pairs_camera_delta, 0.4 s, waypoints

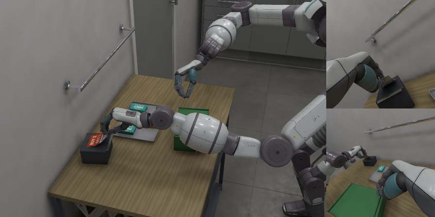R 104 -67 1754, -1 99 -10, -100 -1 5, 0, tips 21 49 153, 30 64 154, 6 63 154. L -227 91 1570, -63 59 50, 77 55 32, 0, tips 22 -49 152, 30 -65 153, 6 -66 154. Base. Camera 1128, -2 -81 -59

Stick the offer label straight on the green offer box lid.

R: position x=+0 y=+0 z=+0 thumb thumb_x=+1 thumb_y=+3 thumb_z=-1 index index_x=+0 index_y=-3 index_z=-1 middle middle_x=+0 middle_y=+0 middle_z=+0 | L: position x=-1 y=-34 z=-18 rotation rx=+0.0 ry=-0.1 rz=+0.2 thumb thumb_x=+1 thumb_y=-8 thumb_z=-3 index index_x=-1 index_y=+7 index_z=-3 middle middle_x=+0 middle_y=+4 middle_z=-2 | base forward=+0 left=+0 turn_left=+0.0
